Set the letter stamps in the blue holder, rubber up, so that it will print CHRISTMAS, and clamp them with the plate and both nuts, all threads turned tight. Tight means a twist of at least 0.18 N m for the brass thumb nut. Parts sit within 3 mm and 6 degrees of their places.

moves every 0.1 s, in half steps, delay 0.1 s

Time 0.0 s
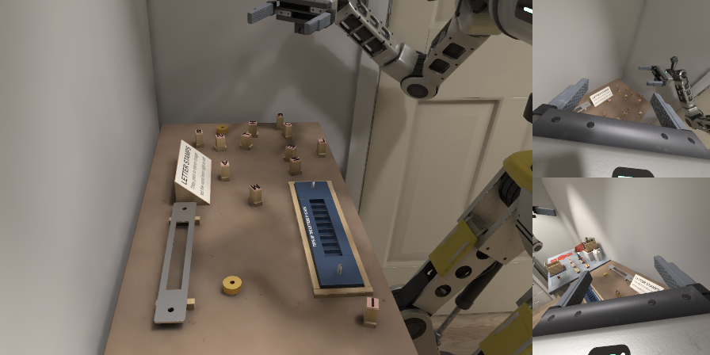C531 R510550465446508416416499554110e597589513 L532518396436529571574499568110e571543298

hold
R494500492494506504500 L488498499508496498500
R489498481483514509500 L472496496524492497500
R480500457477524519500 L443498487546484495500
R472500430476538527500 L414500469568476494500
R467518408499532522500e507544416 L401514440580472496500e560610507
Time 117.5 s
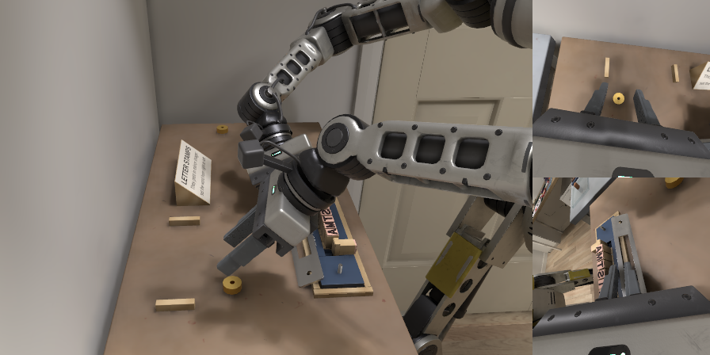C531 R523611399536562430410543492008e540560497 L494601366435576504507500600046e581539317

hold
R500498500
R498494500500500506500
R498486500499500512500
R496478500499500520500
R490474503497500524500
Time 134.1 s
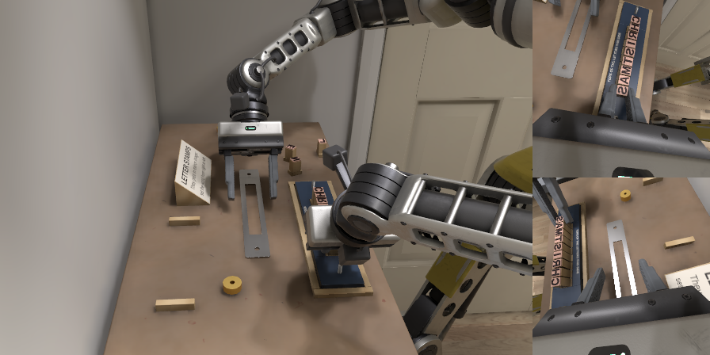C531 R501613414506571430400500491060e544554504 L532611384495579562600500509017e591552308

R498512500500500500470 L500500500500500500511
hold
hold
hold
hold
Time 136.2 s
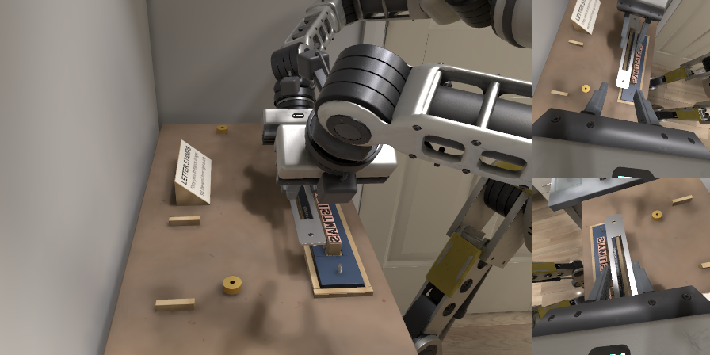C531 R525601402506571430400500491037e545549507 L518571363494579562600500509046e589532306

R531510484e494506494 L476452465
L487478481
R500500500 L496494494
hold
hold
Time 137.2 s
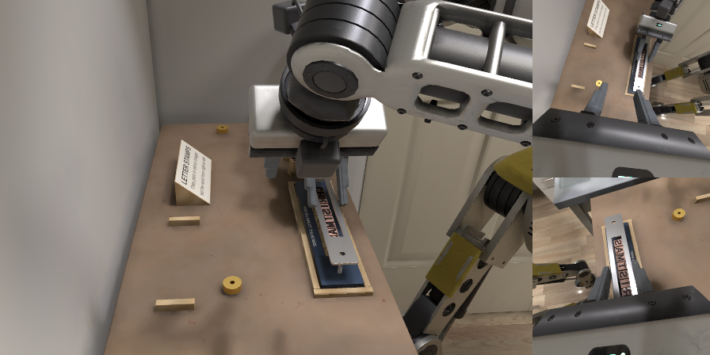C531 R530603398506574433400500491037e543551505 L514563356494579561600500509046e587529308

hold
hold
hold
R502502500
R502506500
R502508500
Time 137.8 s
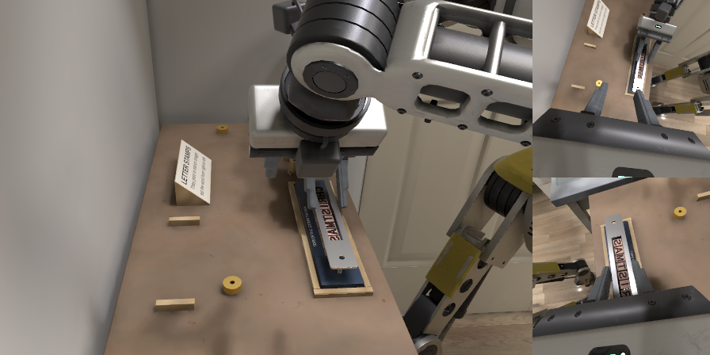C531 R531604398506575434400500491037e543552504 L514563357494579561600501509046e587529308

R500508500
R500506502
R500504504
R500504504496500500500
R500506502492500500500
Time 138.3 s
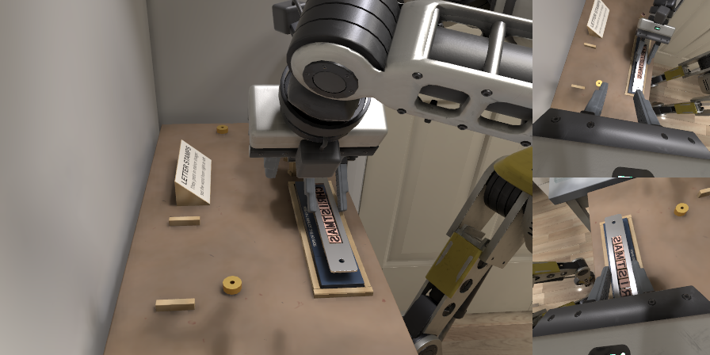C531 R531606398506573432400500491037e543552504 L514563356494579561600501509046e587529308

R500506500492500500500
R500504500
R498502500498500500500
hold
R500500500
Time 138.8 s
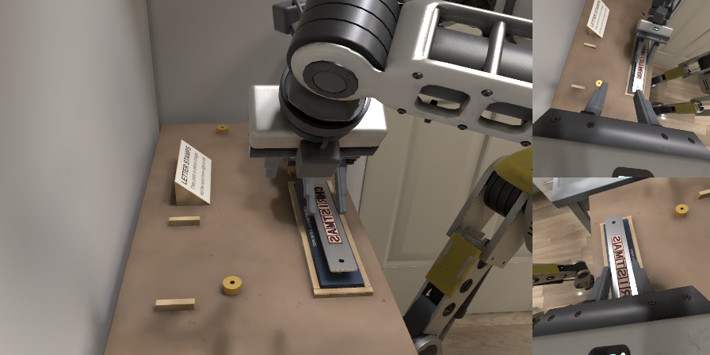C531 R530607398507571430400500491037e544552505 L514563357494579561600500509046e587529308

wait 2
R500502500
R500506500
R500512500
R500516500
R500518500
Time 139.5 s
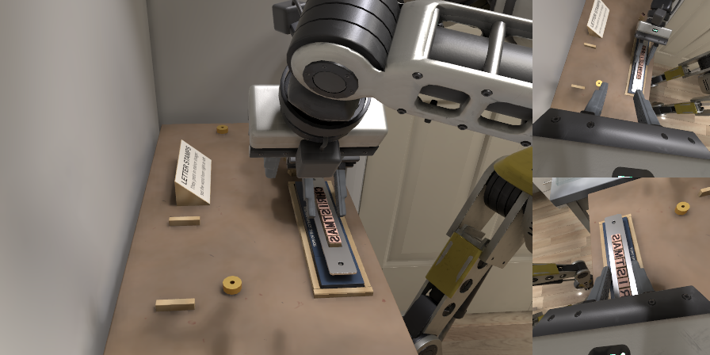C531 R530609398507571430400500491037e544553505 L514563357494579561600501509046e587529308

R500516500
R500510498
hold
hold
R500500502
hold
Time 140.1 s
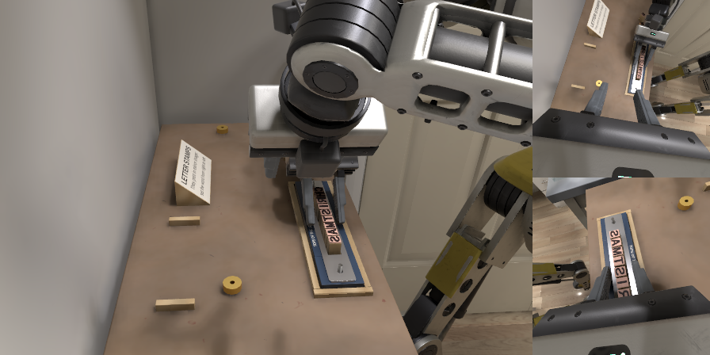C531 R530611398507571430400500491037e544554504 L514563357494579561600501509046e587529308

hold
R500500500500500500517
hold
hold
hold
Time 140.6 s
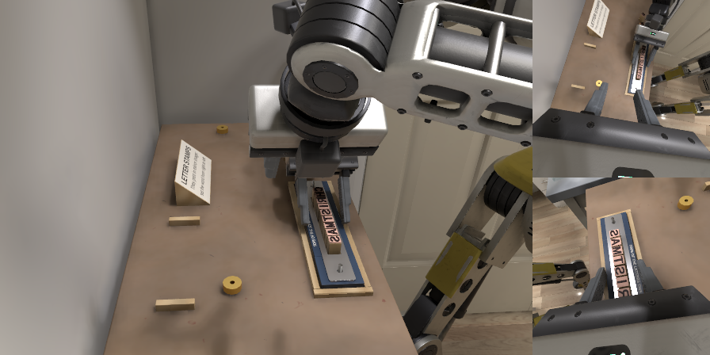C531 R530611398507571430400500491054e544554504 L514563357494579561600501509046e587529308

R500498500 L498502502500498500500
R500484500 L490518505502488500500
R500468500 L479538511504476500500e509516490
R498450500 L465566518508458500500e515532485
R490438501500502500492 L455590526510442503500e517544483
R463446510498512500500 L446602529512434505500e511546491
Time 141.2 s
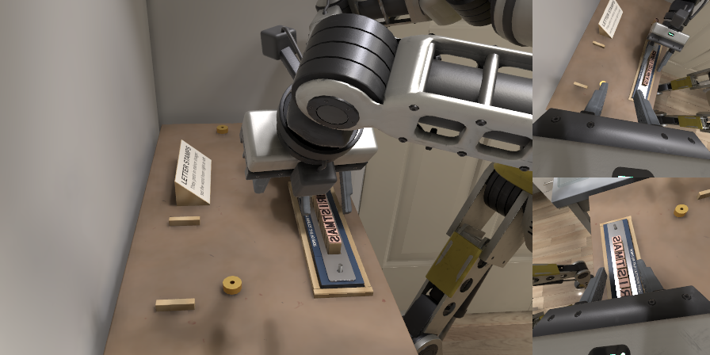C531 R530603398506571430400500491053e544550506 L508573360479576561595500532046e589535305

R435460520498520500500 L444600527512432507500
R410470527496528500500 L449594525510434509500
R396474530496532500500 L455586522508440508500
R390474534496534500500 L469560516506458508500
R386474536496534502500 L483534509504476506500
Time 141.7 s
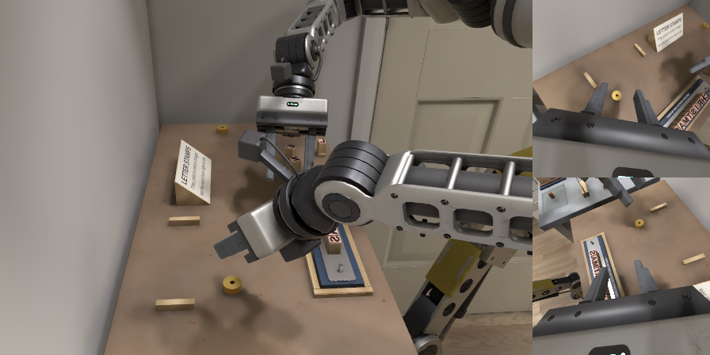C531 R509593405490569429401500514046e545544508 L495598366443569545562500578046e587541309

R386476536496536502500 L492514504
R390476534498534502500
R412480529498528502500
R439486521498520502500
R467494510
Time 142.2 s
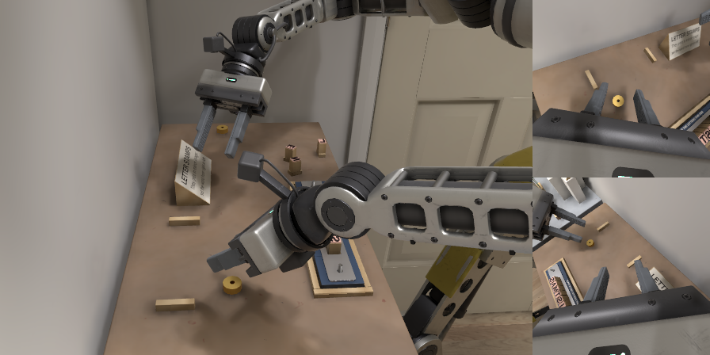C531 R482587413469567432409501542046e543545507 L494601367439567542557500582046e586541310

R490498503500504500500
hold
hold
L500512500
L500528500
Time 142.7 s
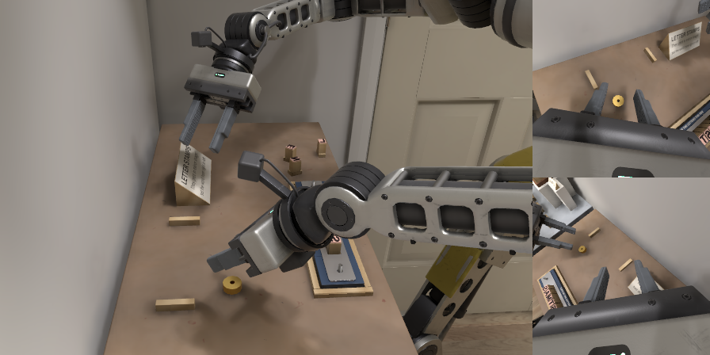C531 R479586414467567433410500544046e543545506 L494601367439567542557500582046e586541310

L502544502
L502552504
L502546504
L502534502
L500518500
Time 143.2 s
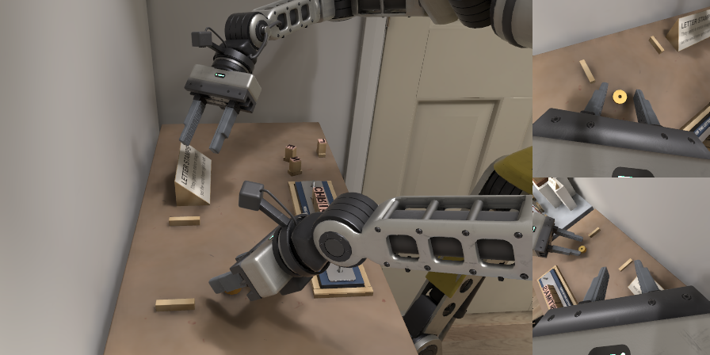C531 R479587414467567433410500544046e543545506 L494612368439567542557500582046e586548312

L500508500500498500470
hold
hold
hold
L500498500
L500482500
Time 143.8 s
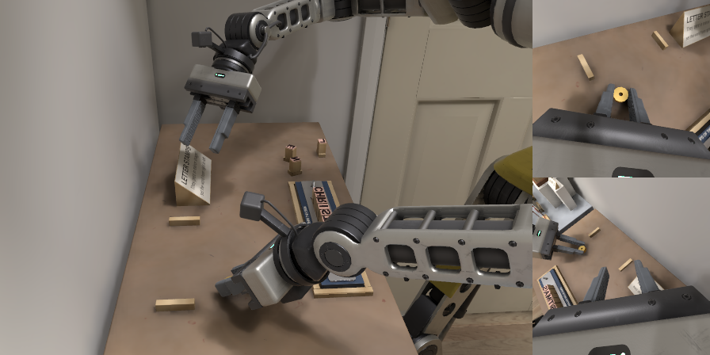C531 R479587414467567433410500544046e543545506 L494614368439567541556500583025e586549313

L502460500
L510436499
L526428499502502500500e516444467
R500500500 L560446501500504500500
L592474501500506500500
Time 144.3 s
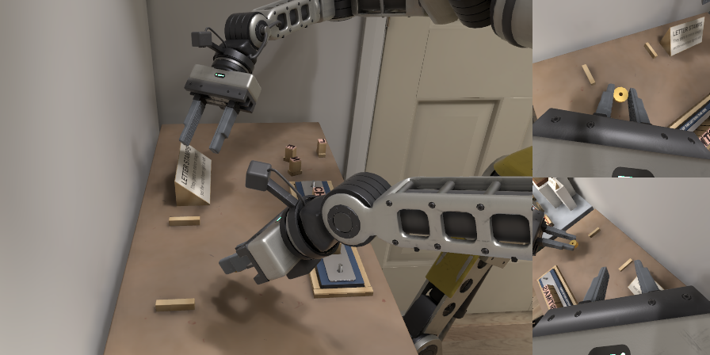C531 R479586414467567433410500544046e543545506 L498600367439567542557500582025e589537306

L610492502500506500500
L616500502500506498500
L616508502502506498500
L610516502502508500500
L584522501500506500500e552528473
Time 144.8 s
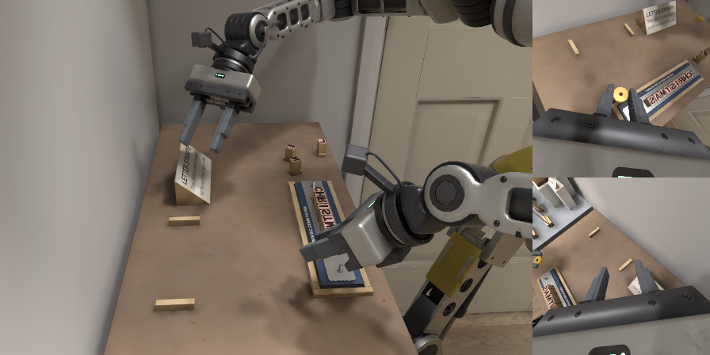C531 R479587414467567433410500544046e543545506 L528599368441567545561500579025e608541291

L554520503e531514484
L526514501e514508493
Le504502498
hold
hold
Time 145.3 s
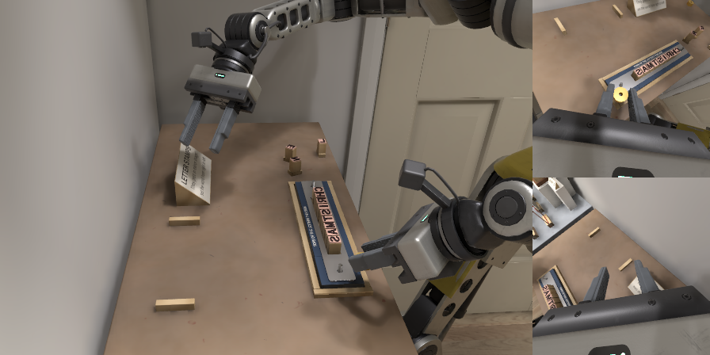C531 R479586414467567433410500544046e543545506 L538602368442567546562500578025e612543289

L489502509
L479502519
L473502525
L471504524
L481510517
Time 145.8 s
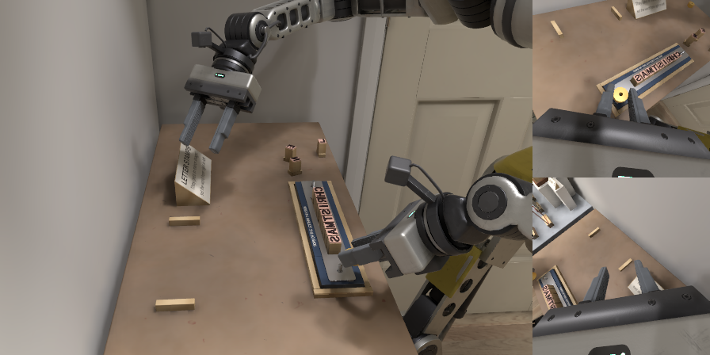C531 R479587414467567433410500544046e543545506 L533603372442567546563500578025e606545293

L494514506
L500518500
L500518500
L500516500
L500514500
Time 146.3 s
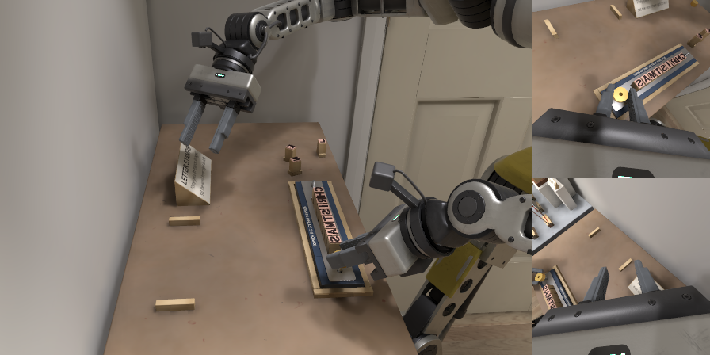C531 R479587414467567433410500544046e543545506 L531607374442567546562500578025e605548294

hold
L500504500
hold
hold
hold
Re502516498
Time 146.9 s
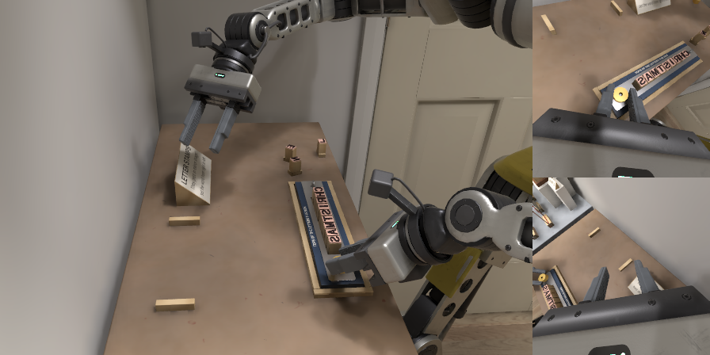C531 R479587414467567433410500544046e543545506 L531609373442567546562500578025e605549294

Re506532496
Re506536494
Re506538492
Re509544490
R500500498e509550484
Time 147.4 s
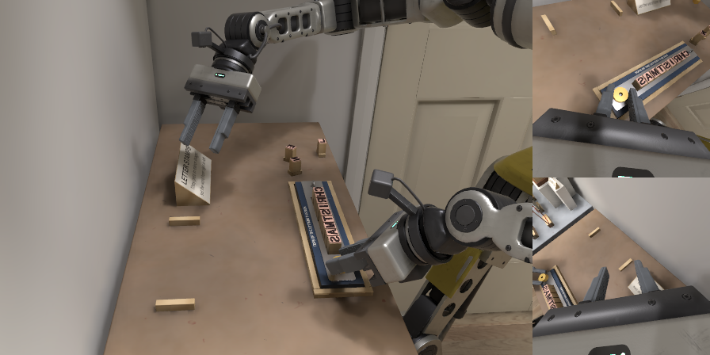C531 R479587414467567433410500544046e545555505 L531609373442567546562500578025e605549294

Re509556478
Re511562475
Re512564469
Re512564461
Re513564455
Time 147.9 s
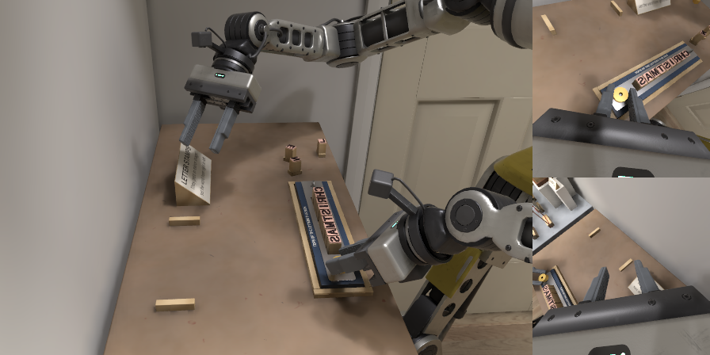C531 R479586414467567433410501544046e548571497 L531609373442567546562500578025e605549294

R500500500e513562449
Re511558443
Re509554438
Re507544442
hold
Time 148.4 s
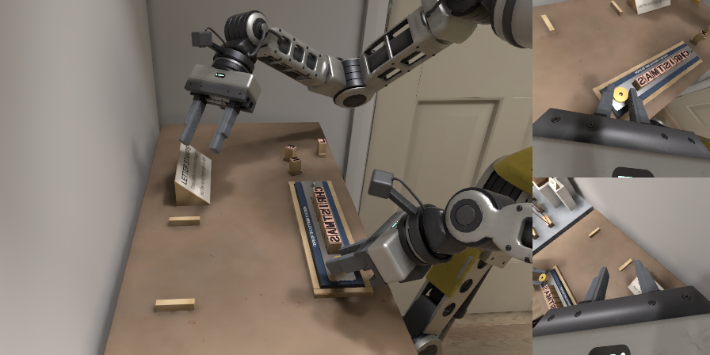C531 R479587414467567433410501544046e551586482 L531609373442567546562500578025e605549294

hold
hold
L500500500500500500510
L500500500500500500508
hold
hold
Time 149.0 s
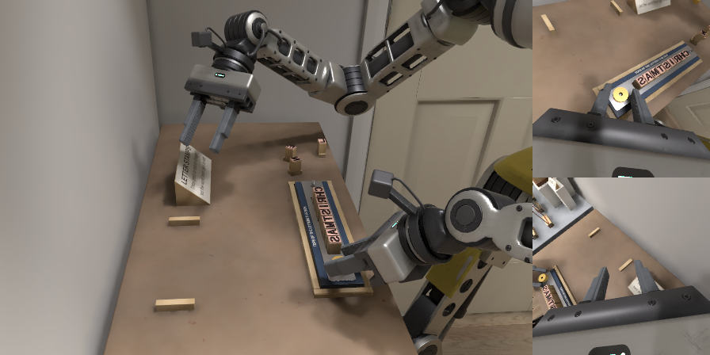C531 R479587414467567433410500544046e551587481 L532609373442567546562500578033e605549294

R499502510500502500500 L500492500
R498506530500510500500e518506509 L500478500
R499512556502520500500e535510522 L500462500500502500500
R499518586502530500500e552512535 L498450496500508500500
R499518594502534500500e554512535 L500456496498516500503e490426495
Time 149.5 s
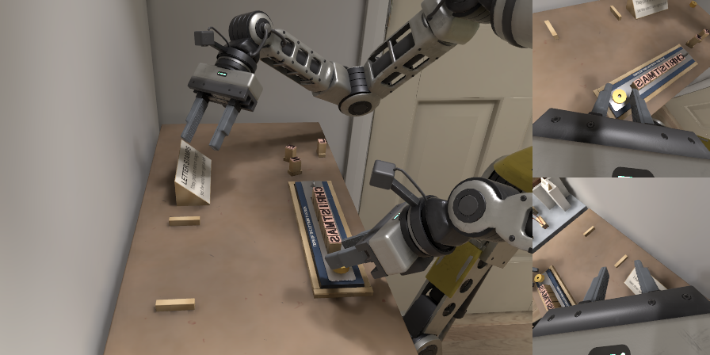C531 R479588423460567438416500554046e558588486 L532603373443567547563500577033e605542293

R498512572500526500500 L500474494498520498500e484418501
R499508546500516500500 L501492490500520498500
R500508536502512498500 L499496486500520498500e485442513
R500508536502512500500 L499496486498520500500e494462508
R498508538500514500500 L499496490498522500500e504502496
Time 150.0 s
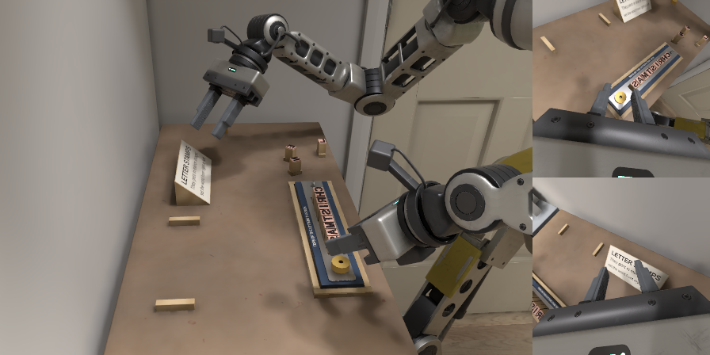C531 R479591440448568448428500570046e566590490 L531598370454568556577500563036e602526294

R500510542500516498500 L501498490500524500500e517548485
R498512568502524500500 L501498482498536498500e525582483
R501520596502534498500 L503498476498548498500e514582495
R500522614500540498500 L503494482500538500500e504546502
R501522618500542498500 L502496492500520502500
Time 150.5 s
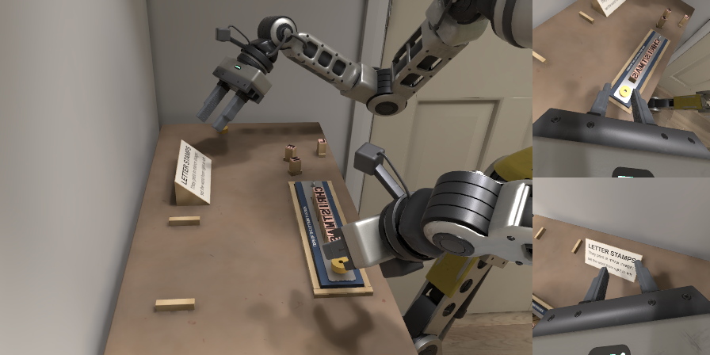C531 R479596461438569463449500586046e575592493 L531597366474569567593500537036e605541292

R501522620502542498500
R502522616502540498500
R503520594502532500500
R502512566502524500500
R500506536
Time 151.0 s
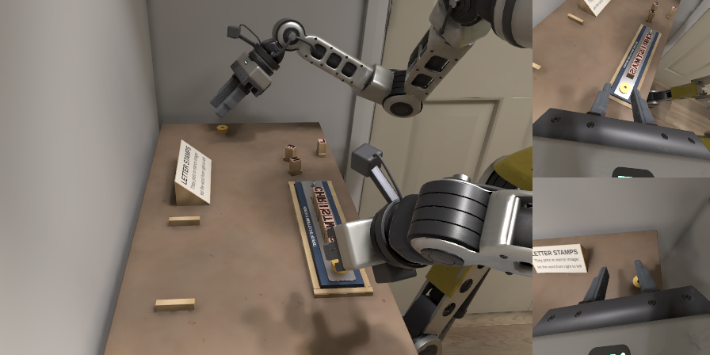C531 R479601488430570485478499598046e583593494 L532597366476569568594500534036e605541292

R499502512500504500500
hold
hold
hold
hold
